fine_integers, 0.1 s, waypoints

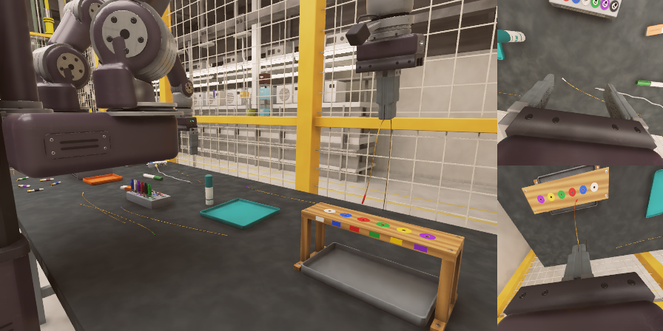R 382 -470 295, 17 -1 -99, 6 100 0, 0. L 455 243 158, 0 0 -100, 0 100 0, 94. Base. Camera -174 -625 295, 74 65 -19, 66 -75 -1
38228,-47007,29492,855,29736,-64,0,45474,24325,15816,-1,-31394,-5,9400,0,0,0

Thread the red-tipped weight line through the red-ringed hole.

38205,-47001,29500,856,29735,-67,198,45481,24309,15818,-1,-31404,4,9400,21,1,5
